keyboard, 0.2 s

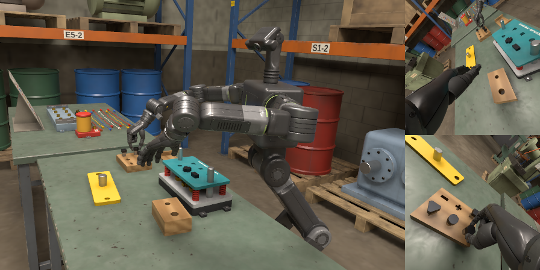R -302 521 1566, 0 100 0, -87 0 -49, 9, tips 15 30 124, 15 65 125, 6 44 70, -10 40 63, -21 39 56. L -87 372 913, 0 100 0, 64 0 -77, 23, tips 69 -88 86, 31 -122 114, 6 -130 121, -20 -123 115, -44 -104 100. Base. Camera 589, 1 27 96, 100 -5 0

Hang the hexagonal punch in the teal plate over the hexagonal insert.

R> r21 x9 middle 0 0 -1 ring 0 0 -1 L> x1
